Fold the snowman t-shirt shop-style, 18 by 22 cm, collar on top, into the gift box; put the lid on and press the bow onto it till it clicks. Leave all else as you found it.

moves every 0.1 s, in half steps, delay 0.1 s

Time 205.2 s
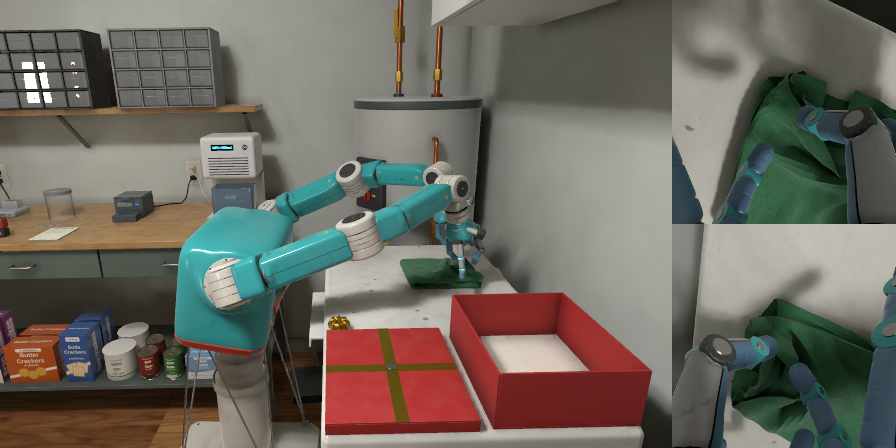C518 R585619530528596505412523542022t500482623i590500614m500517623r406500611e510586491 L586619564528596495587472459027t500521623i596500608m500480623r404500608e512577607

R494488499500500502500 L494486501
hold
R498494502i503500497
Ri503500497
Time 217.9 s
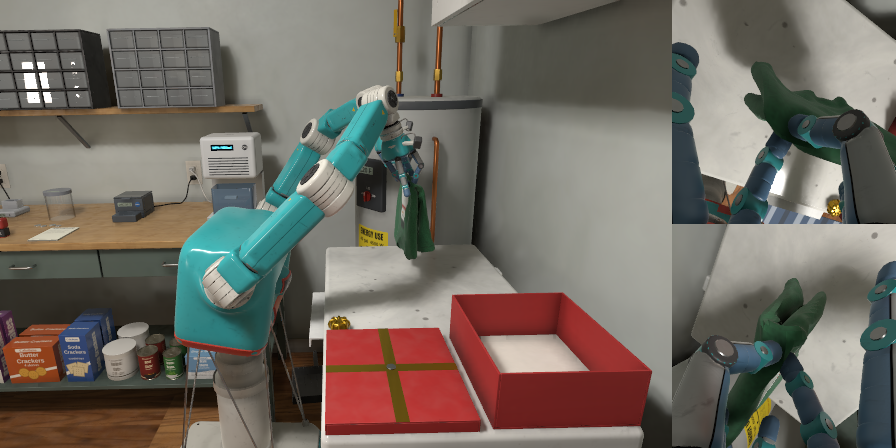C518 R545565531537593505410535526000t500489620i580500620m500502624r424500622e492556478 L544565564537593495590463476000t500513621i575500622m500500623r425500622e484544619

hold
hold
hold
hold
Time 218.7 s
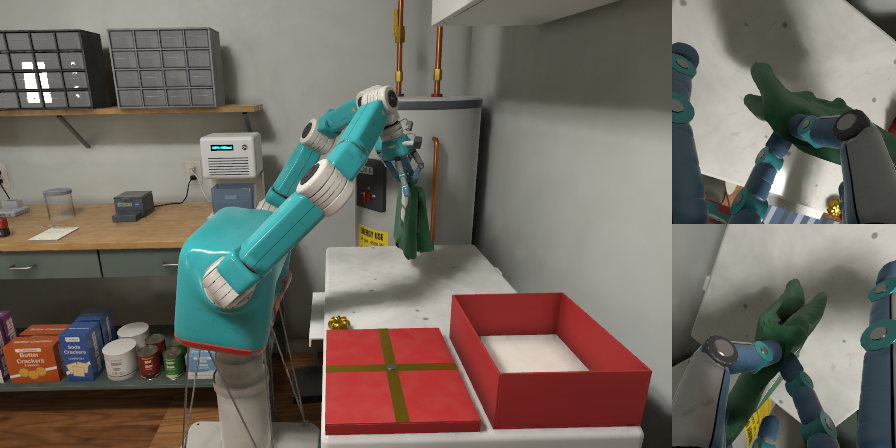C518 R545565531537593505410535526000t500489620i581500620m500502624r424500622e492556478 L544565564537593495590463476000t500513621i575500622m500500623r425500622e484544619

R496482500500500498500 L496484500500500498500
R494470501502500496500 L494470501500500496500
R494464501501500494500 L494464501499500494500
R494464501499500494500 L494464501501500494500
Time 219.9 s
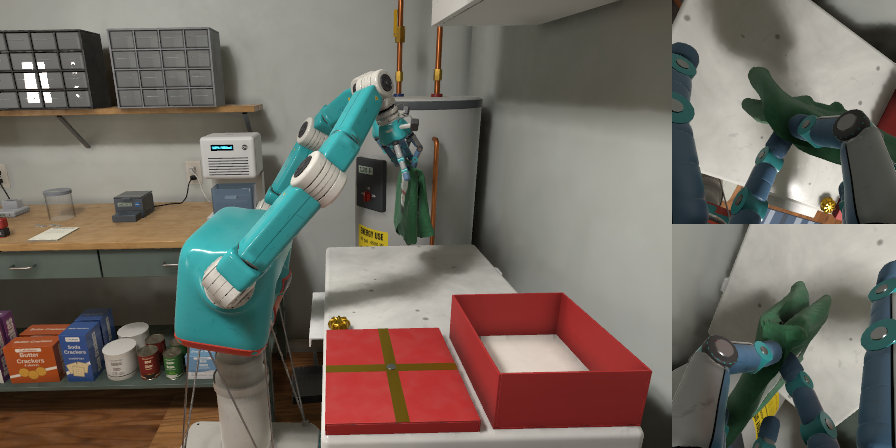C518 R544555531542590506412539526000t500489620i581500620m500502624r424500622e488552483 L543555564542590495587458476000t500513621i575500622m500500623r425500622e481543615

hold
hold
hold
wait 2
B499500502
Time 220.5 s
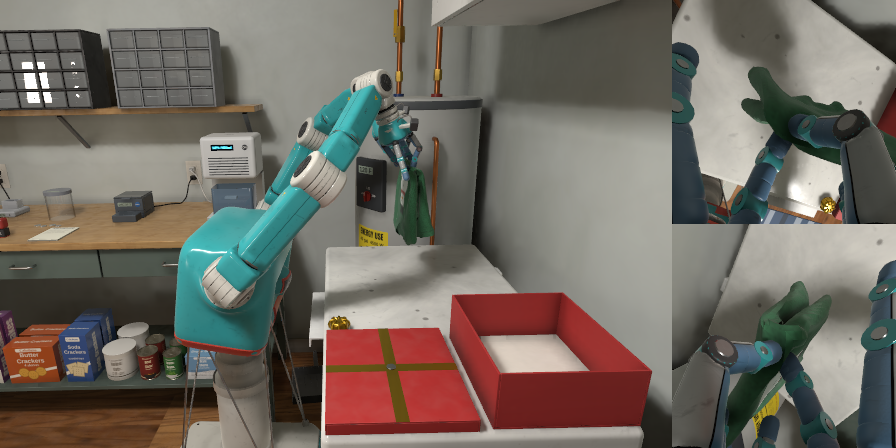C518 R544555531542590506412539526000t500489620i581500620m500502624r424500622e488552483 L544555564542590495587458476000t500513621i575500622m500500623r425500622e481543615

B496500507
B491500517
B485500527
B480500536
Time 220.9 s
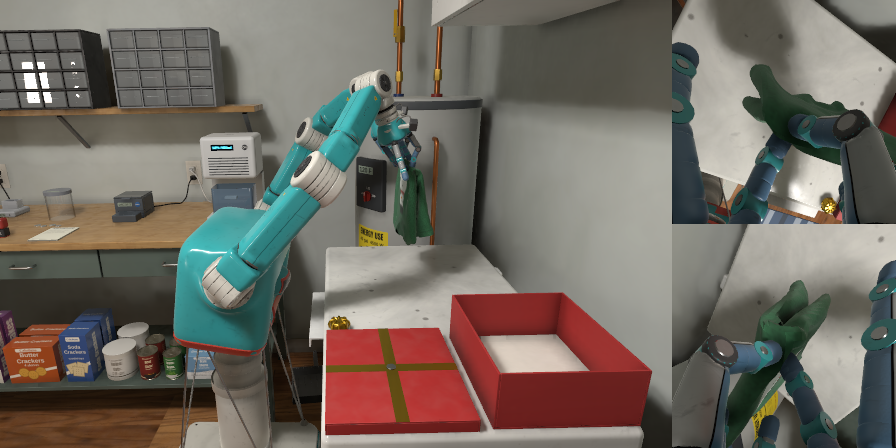C518 R542555534542591507411539524000t500489620i581500620m500502624r424500622e487552485 L541555567542590497588458478000t500513621i575500622m500500623r425500622e475543617

R496496500 L496496502 B476501545
R498498502 L498498502 B471502554
B467503566
Rt500530474 L494496501500498500500 B464503578
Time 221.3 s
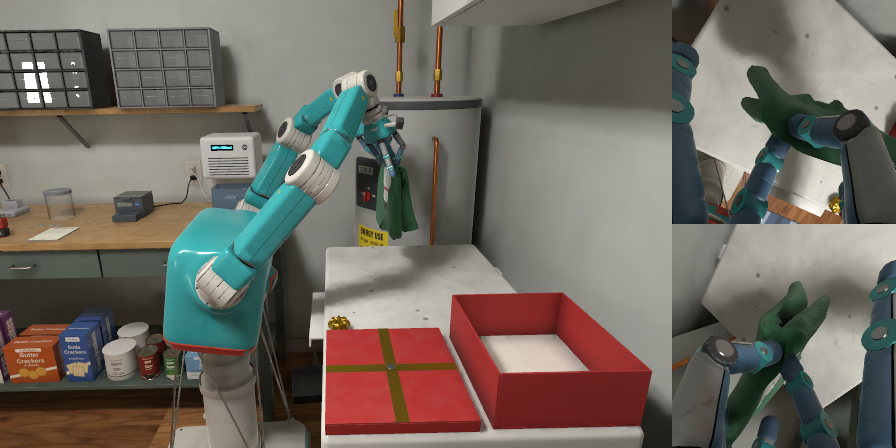C518 R532555546541591511409539514000t500489620i581500620m500502624r424500622e482552491 L527555578543590501590458488000t500513621i575500622m500500623r425500622e455543622

R498494500 L496496502 B460503591
R500498504 B457504600
B456505603
B455507606
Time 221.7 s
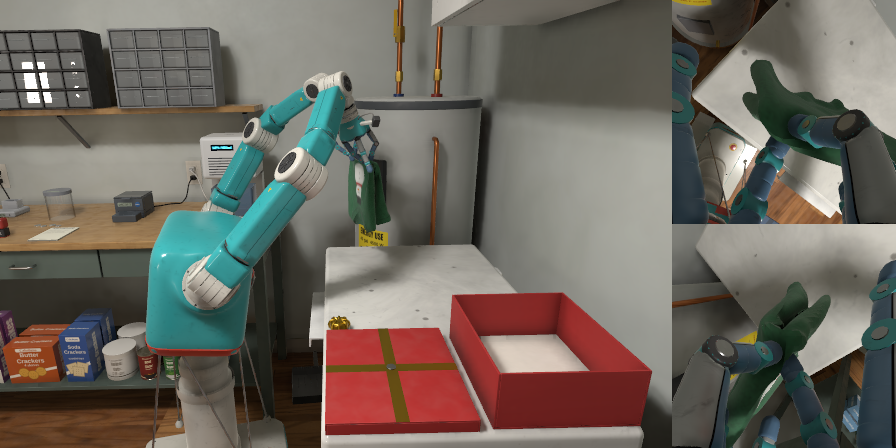C518 R513555565538590519408540496000t500489620i581500620m500502624r424500622e475552503 L502555596541591509591458506000t500513621i575500622m500500623r425500622e423543624

B454508609
L498496500 B455510609
B456512608
B457513607
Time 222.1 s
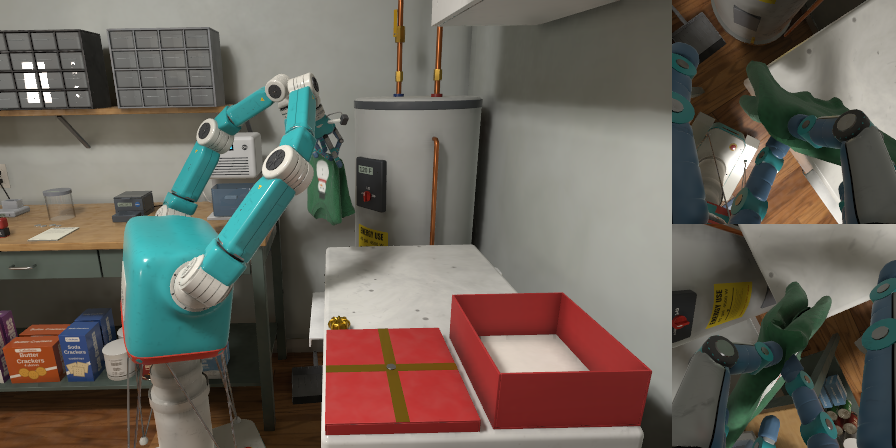C518 R488555583533590527412540475000t500489620i581500620m500502624r424500622e466552514 L470555611538590519587458527000t500513621i575500622m500500623r425500622e386543620

R500498500 L500498500 B459515604
B461517600
B464518596
B467520591
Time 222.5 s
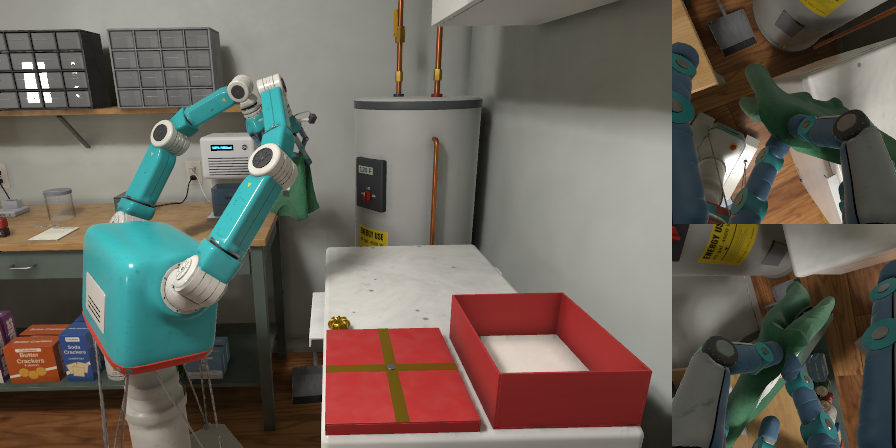C518 R462555596526590534419540456000t500490620i581500620m500502624r424500622e456552523 L439555619533590527579458545000t500513621i575500622m500500623r425500622e356543610

B470522584
B473523576
B477525568
R502498498 B482526561
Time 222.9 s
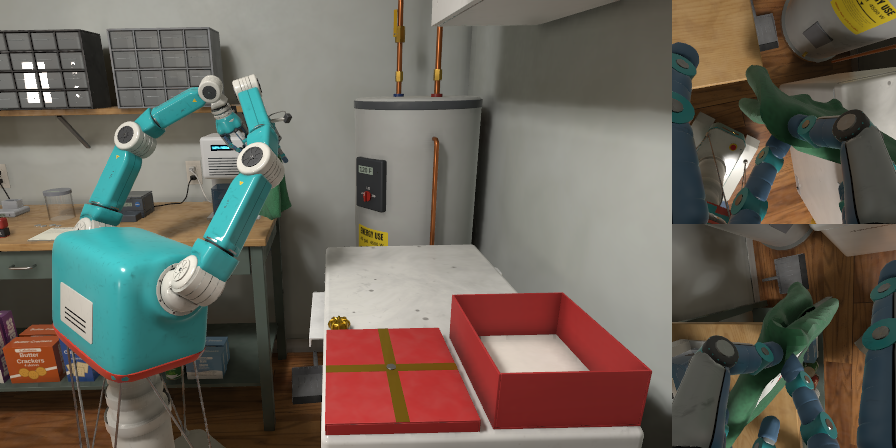C518 R444555601521590537427539445000t500490620i582500620m500502624r424500622e449552528 L418555621529591531571458556000t500513621i575500622m500500623r425500622e337542599

L493492487 B486528553
R490488485 B491530539
L506502503 B495531530
B494531512
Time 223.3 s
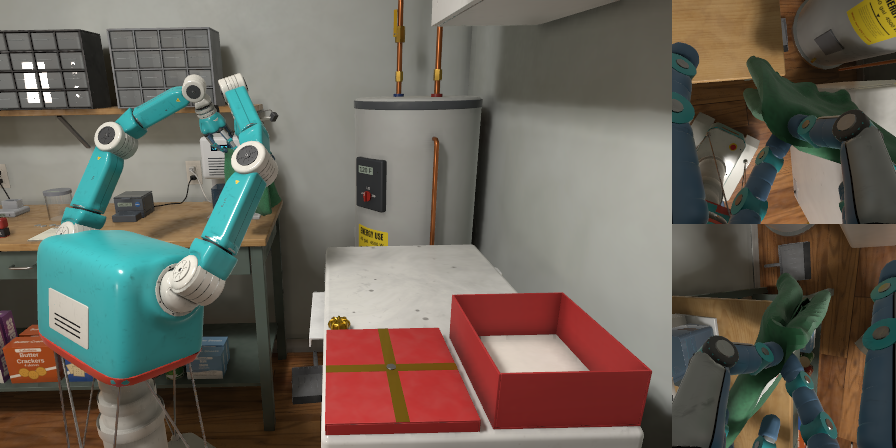C518 R434554603517590540432540439000t500490620i582500620m500502624r424500622e447552533 L406554620526590534566457562000t500513621i575500622m500500623r425500622e329542595

R504500504 B490532490
L502492486502502500500 B484530489
B479529485
L482486478 B473527481
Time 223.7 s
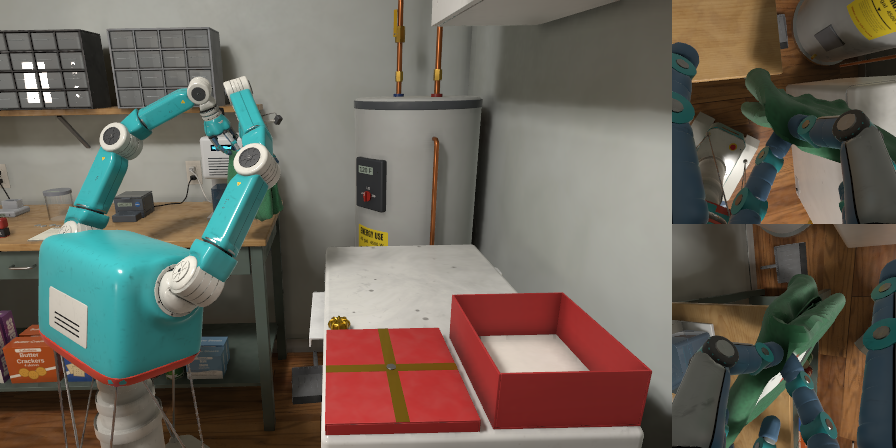C518 R440556597520591537427538444000t500490620i582500620m500502624r424500622e444552518 L413556616528591531571459557000t500513621i575500622m500500623r425500622e331542592

R490490483 B469524476
B465522466
R502502496 B461520458
L497496490 B459516456
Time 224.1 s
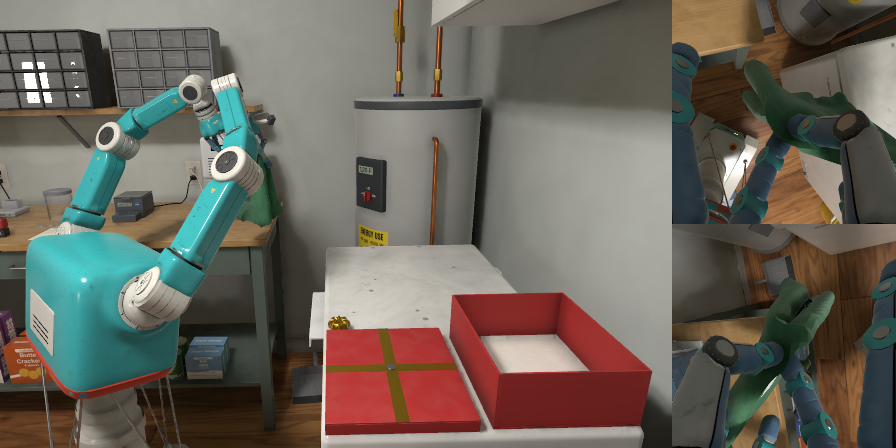C518 R440555571526591534419539456000t500490620i582500619m500502624r424500622e432551492 L416555595533591527579458545000t500513621i575500622m500500623r425500622e333541584

B457512452
R498504498 B454509445
L496500478 B450508432
R492494467 B447504418
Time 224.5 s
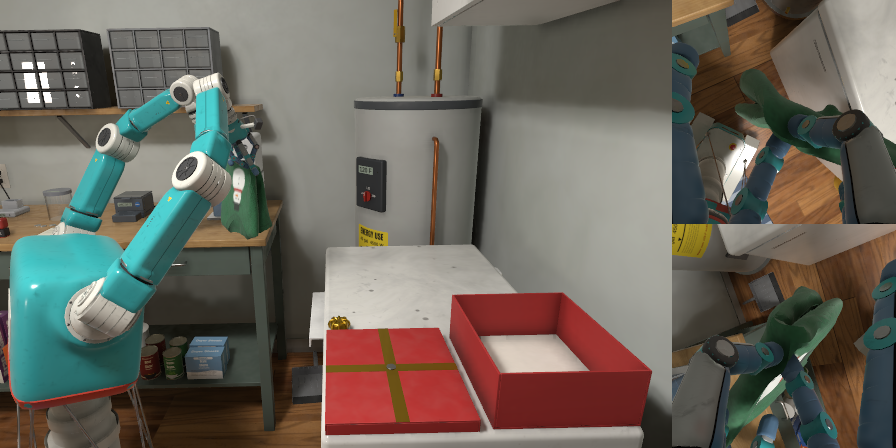C518 R435555548531591528413539469000t500490620i582500619m500502624r424500622e416551465 L415555574537591520585458532000t500513621i575500622m500500623r425500622e331541573

R498502482 L498502486 B447502407
R499506490 L501504494 B452501407
L499502494 B459502410
R520516498 B460497426
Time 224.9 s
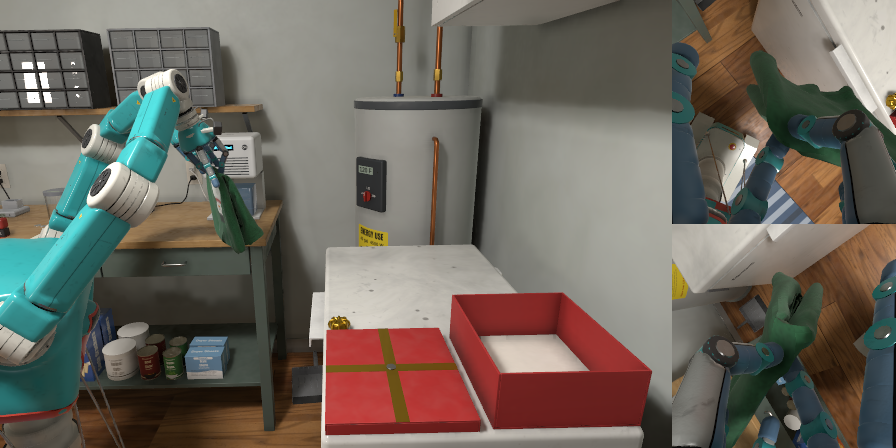C518 R418551506539590521409542492000t500490620i582500619m500502624r424500622e387552432 L406552537543590511589456509000t500513621i575500622m500500623r425500622e333542557

B463498425
R519514494500502504500 B465500429
B468497437
L494490501 B471495437
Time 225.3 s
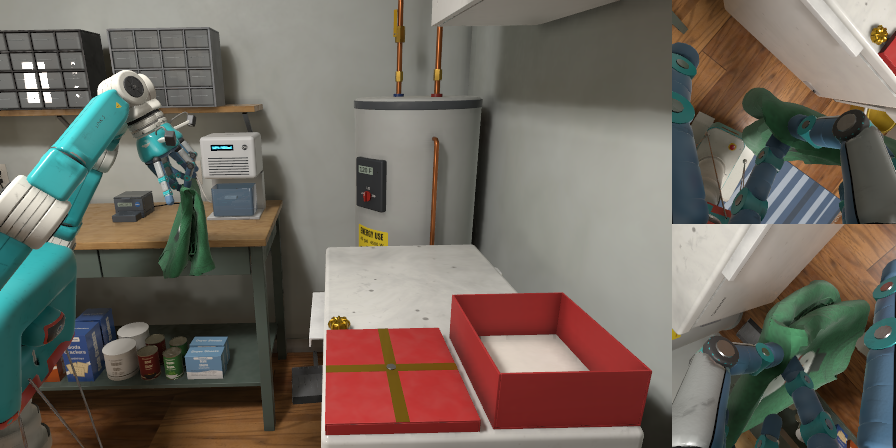C518 R410554482540591514408539508000t500490619i582500619m500502624r424500622e365553416 L403555514543590504590458494000t500513621i575500622m500500623r425500622e333543545

R511510491 B475495434
R503506494500500500500 B480495437
R494500499 L498494498 B484493450
R498504498 B489491463
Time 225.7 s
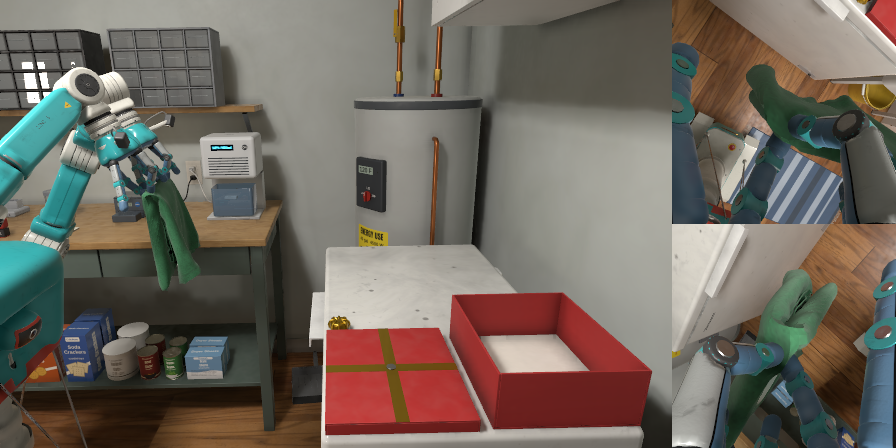C518 R400554466542591509410539519000t500490619i583500619m500502624r424500622e348553407 L397555499543590499589458483000t500513621i575500622m500500623r425500622e332543539

L504498498 B495490473
R500504496
R500504500 L504498500
R494502501
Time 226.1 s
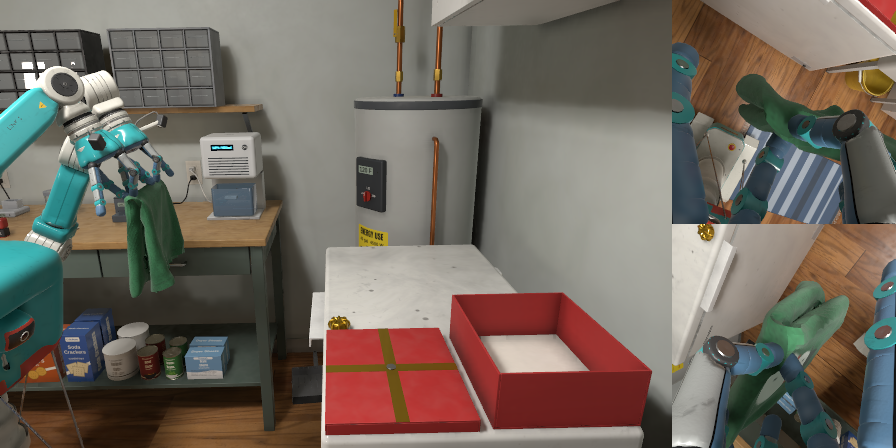C518 R398555460542591506411539524000t500490619i583500619m500502624r424500622e344553405 L397555493542590496588458478000t500513621i575500622m500500623r425500622e333544537

hold
hold
hold
hold
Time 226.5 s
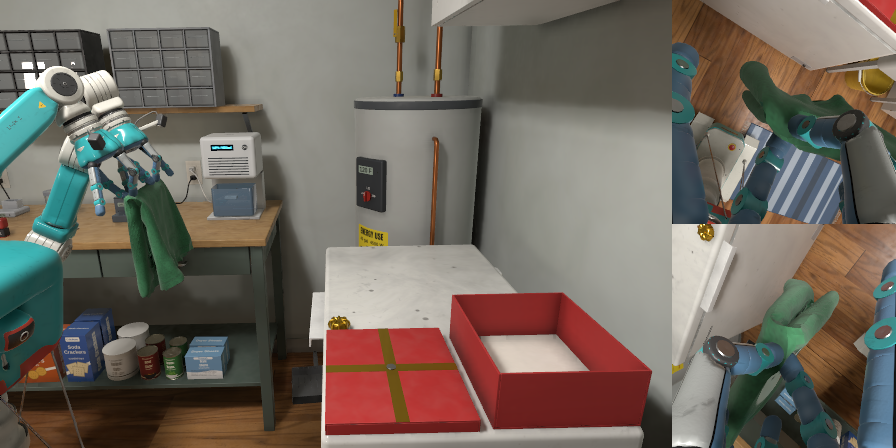C518 R398554460542591506411539524000t500490619i583500619m500502624r424500622e343553405 L396555493543590496588458478000t500513621i575500622m500500623r425500622e333543537

hold
L500498496 B500500500
hold
hold
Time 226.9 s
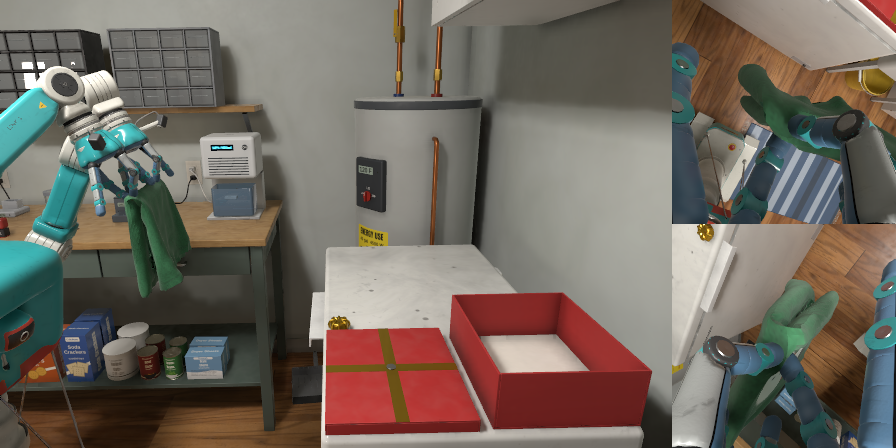C518 R398554460542591506411539524000t500490619i583500619m500502624r424500622e343553405 L396555493543590496588458478000t500513621i575500622m500500623r425500622e333543537

hold
hold
hold
hold
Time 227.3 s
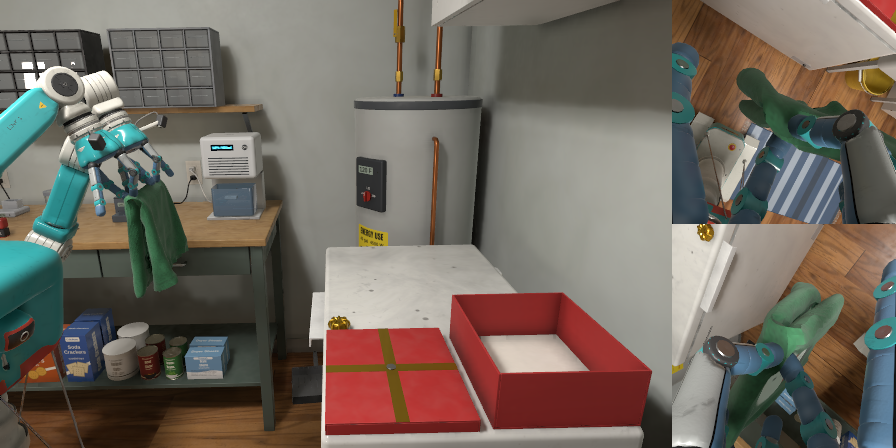C518 R398554460542591506411539524000t500490619i583500619m500502624r424500622e343553405 L396555493543590496588458478000t500513621i575500622m500500623r425500622e333543537

hold
hold
hold
hold
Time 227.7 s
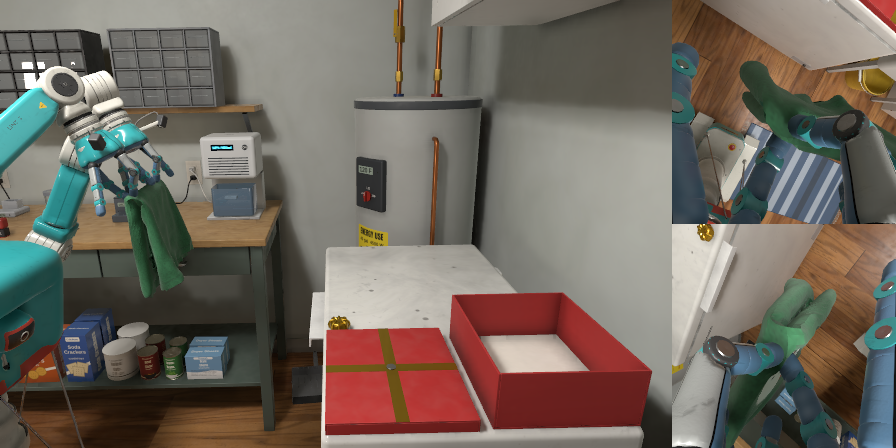C518 R398554460542591506411539524000t500490619i583500619m500502624r424500622e343553405 L396555493543590496588458478000t500513621i575500622m500500623r425500622e333543537

hold
hold
hold
hold
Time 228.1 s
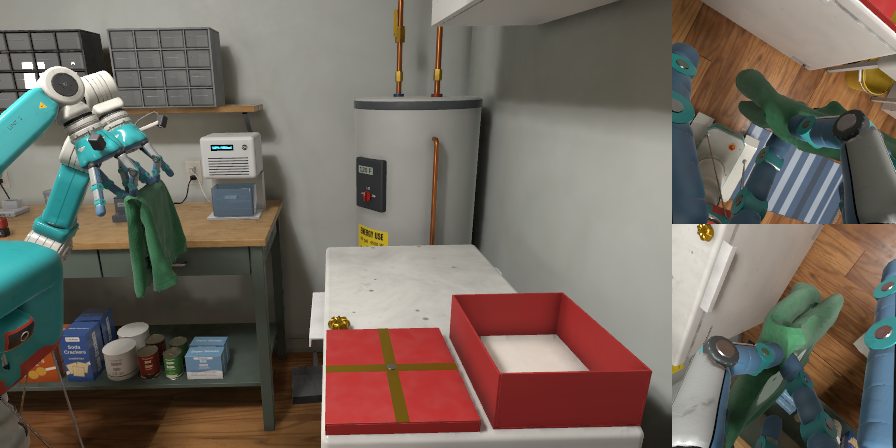C518 R398554460542591506411539524000t500490619i583500619m500502624r424500622e343553405 L396555493543590496588458478000t500513621i575500622m500500623r425500622e333543537

hold
hold
hold
hold
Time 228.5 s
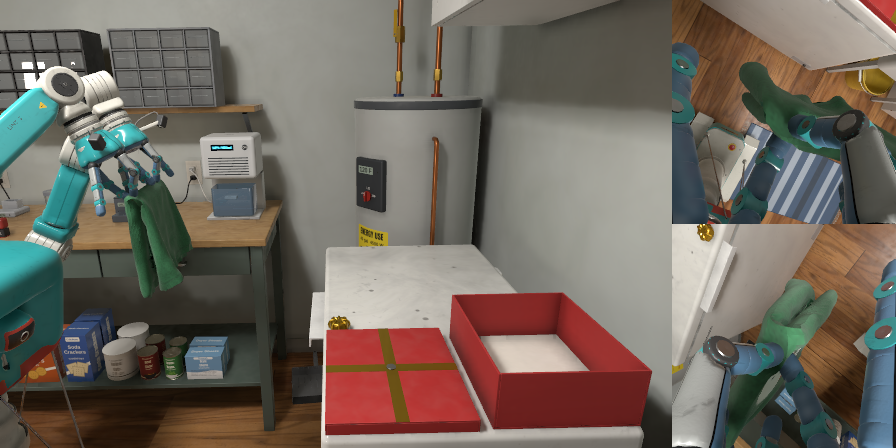C518 R398554460542591506411539524000t500490619i583500619m500502624r424500622e343553405 L396555493543590496588458478000t500513621i575500622m500500623r425500622e333543537

hold
hold
hold
hold
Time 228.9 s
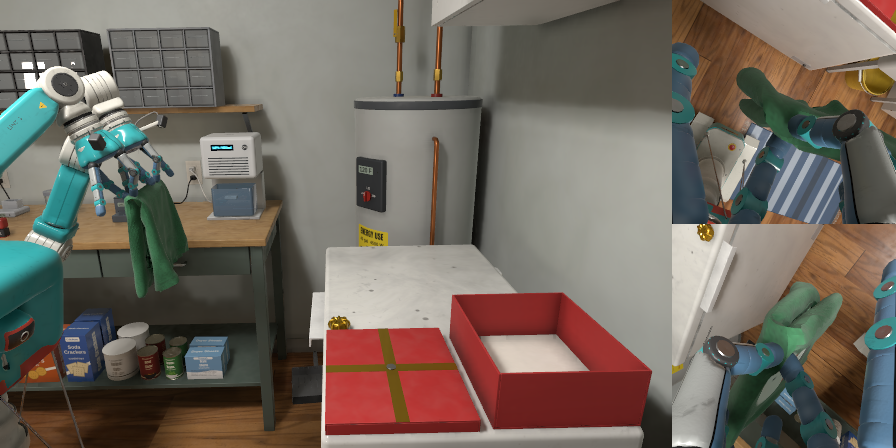C518 R398554460542591506411539524000t500490619i583500619m500502624r424500622e343553405 L396555493543590496588458478000t500513621i575500622m500500623r425500622e333543537

hold
hold
hold
hold
